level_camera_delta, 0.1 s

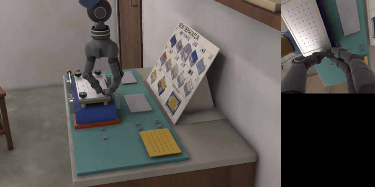R -135 515 1204, 0 100 -1, 98 0 -18, 14, tips 0 -18 176, 15 19 178, -15 17 178. Base. Camera 650, -1 41 91, 100 2 0

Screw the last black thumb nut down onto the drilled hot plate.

R501500501500547500487t500506497i500495498m500494497
